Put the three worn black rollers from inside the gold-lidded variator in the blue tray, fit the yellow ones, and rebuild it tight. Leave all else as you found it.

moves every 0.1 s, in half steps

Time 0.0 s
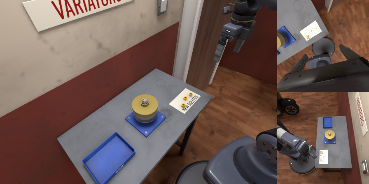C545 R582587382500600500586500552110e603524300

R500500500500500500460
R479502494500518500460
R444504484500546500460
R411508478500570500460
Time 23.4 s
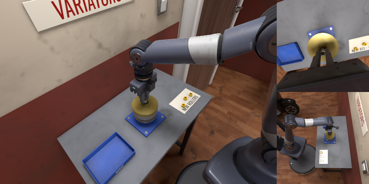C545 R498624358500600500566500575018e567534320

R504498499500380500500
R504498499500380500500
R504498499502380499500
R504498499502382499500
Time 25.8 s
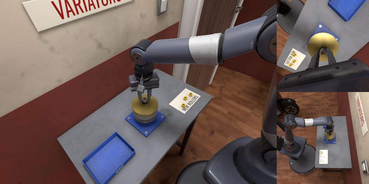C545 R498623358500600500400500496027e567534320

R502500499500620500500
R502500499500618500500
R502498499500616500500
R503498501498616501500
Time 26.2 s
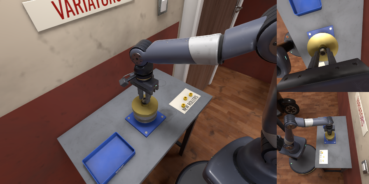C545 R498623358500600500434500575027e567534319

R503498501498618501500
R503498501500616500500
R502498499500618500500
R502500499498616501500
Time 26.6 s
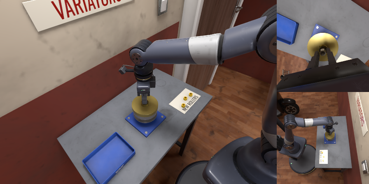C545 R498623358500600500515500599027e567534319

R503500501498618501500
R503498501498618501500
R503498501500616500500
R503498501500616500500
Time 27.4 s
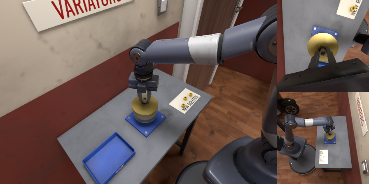C545 R498623358500600500594500466027e567534320

R502500499500620500500
R502498499500618500500
R503498501500610500500
R503498501499568503500
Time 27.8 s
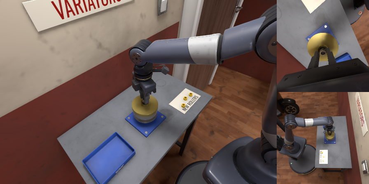C545 R498623358500600500540500408027e567534320

hold
R502498499500504500500
hold
hold
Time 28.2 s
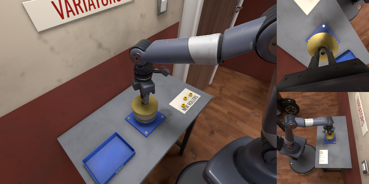C545 R498623358500600500535500406027e567534320

R503498501500492500473
R503498501500482500500
R503498501500456500500
R503500501500426500500
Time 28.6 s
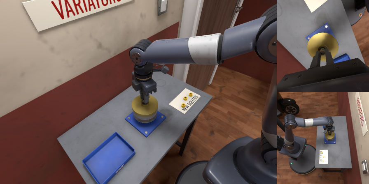C545 R498623358500600500557500418018e567534320

R503498501501404502500
R503498501501392502500
R503498501500386500500
R503498501502388499500
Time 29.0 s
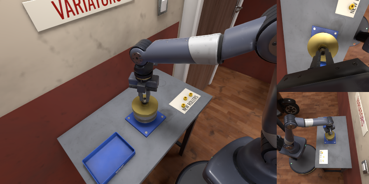C545 R498623358500600500599500483018e567534320

R503498501502386499500
R503498501500386500500
R503498501500388500500
R503498501501386502500
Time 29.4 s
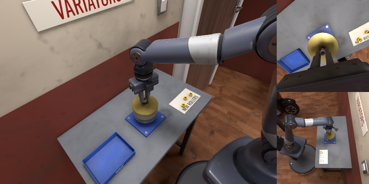C545 R498623358500600500577500564018e567534320

R503498501501384502500
R503498501502388499500
R503498501502388499500
R503498501501386502500
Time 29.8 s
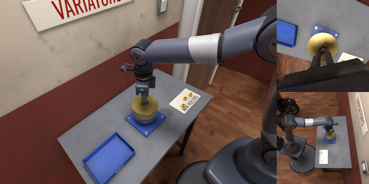C545 R498623358500600500504500600018e567534320

R503498501501386502500
R503498501502386499500
R503498501502384499500
R503498501501386502500
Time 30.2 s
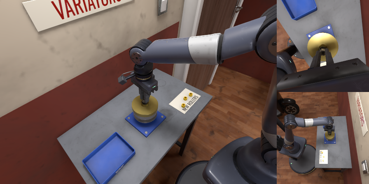C545 R498623358500600500427500569018e567534320

R503498501501386502500
R503496501503388501500
R503494501503386501500
R503492501501396502500
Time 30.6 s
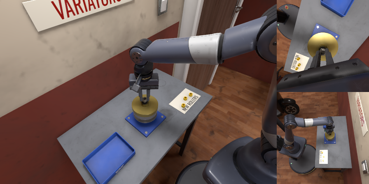C545 R498622358500600500400500493018e567534320

R502494499500434500500
R502498499500474500500
hold
hold
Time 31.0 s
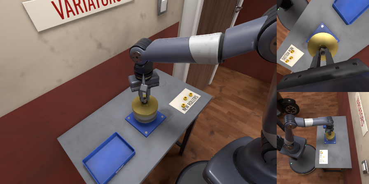C545 R498622358500600500404500472018e567534319

R504486499
R505474504500502500500
R514462522500510500500
R527460544500520500500
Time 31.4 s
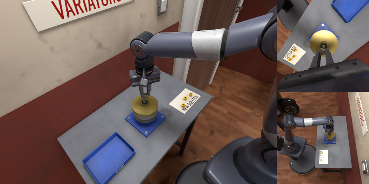C545 R500616361500600500403500477018e569533319

R541486572500526500500
R549524588500530500500
R549556592500532500500
R546572580500532500500
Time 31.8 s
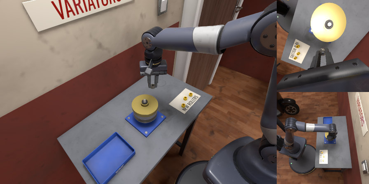C545 R509623379500600499400500500018e570535327

R537586567502530499500
R533598557502532499500
R524604544503532501500
R517606529501530502500
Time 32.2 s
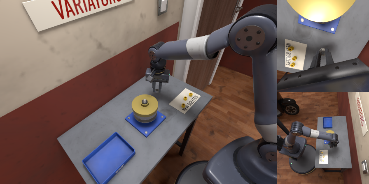C545 R515645391500600500403500523018e566541337

R510588515500522500500
R506562506500514500500
R503540501
R502524499
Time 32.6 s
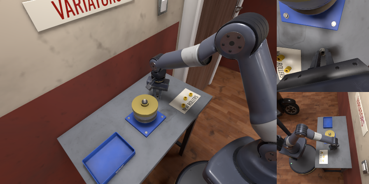C545 R516658392500600500405500532018e562547343

R501508497
R502502499500502500500
hold
R502502499500500500500
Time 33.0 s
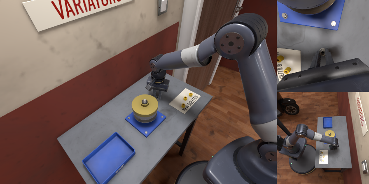C545 R516658392500600500406500533018e562547344

R502502499500498500515
hold
R502500499
hold
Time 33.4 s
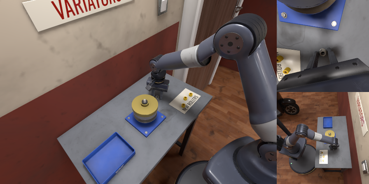C545 R516659392500600500405500532033e562548344

hold
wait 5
R501498497
hold
hold
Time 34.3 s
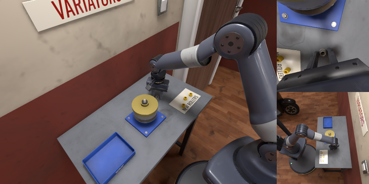C545 R516658392500600500405500532033e562547344

hold
R502482499500500500517
R503460498500506500500
R501428494501534502500
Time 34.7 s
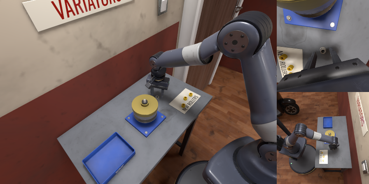C545 R516653392500600500407500537049e563546342

R497400488500566500500
R488384474500584500500
R481386460500590500500
R472396440498592501500
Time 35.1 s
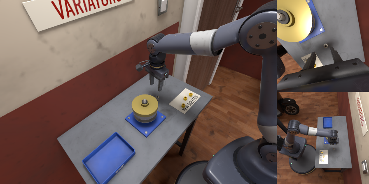C545 R513631387500600501439500580050e569538333

R462414422498592501500
R452438407500592500500
R447460399498592501500
R454490410498578501500
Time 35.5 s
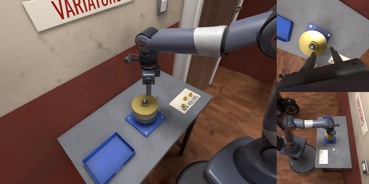C545 R501617365500600501510499599050e570533322

R465510430498562501500
R481512460498538501500
R496504486
hold
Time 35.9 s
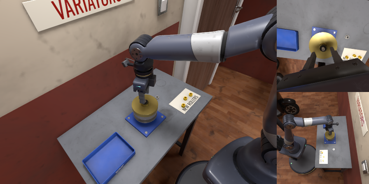C545 R498619358500600500533500595050e568533319

R503498501
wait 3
R502500503
hold
hold
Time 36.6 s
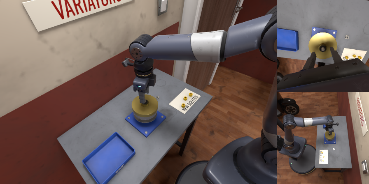C545 R498619358500600500532500595050e568533319

hold
R502522499
R502546499
R502550499
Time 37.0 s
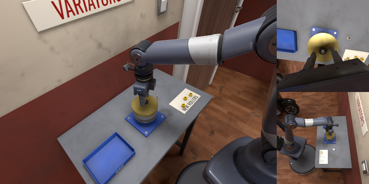C545 R498625358500600500532500595050e567534320

R503534501
R503518501500500500500
hold
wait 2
R502498499500500500460
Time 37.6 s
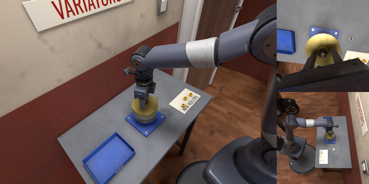C545 R498629358500600500532500595050e565535321

R502498499500500500460
R503498501500500500460
R503498501500500500460
hold
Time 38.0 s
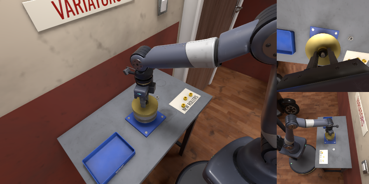C545 R498629358500600500532500595033e565535321

hold
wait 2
R503482501
R503464501
R503454498
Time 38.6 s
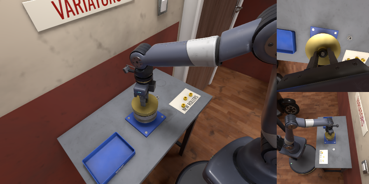C545 R498625358500600500532500595033e566535320

R502452499
R503452501
R500452500
R481454496
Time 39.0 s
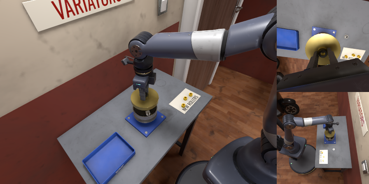C545 R498615358500600500532500595033e569533319

R456460491
R426482487
R405506484
R397526482
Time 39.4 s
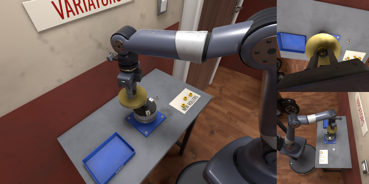C545 R482612356501600500532500595033e558539320

R402538483
R413546486
R425550488
R440552489
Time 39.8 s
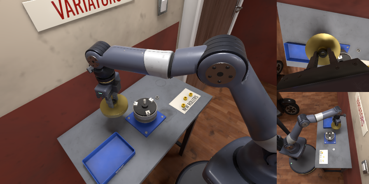C545 R462621352501600500533500595033e541553323

R451552492
R462550494
R467554493
R477552494
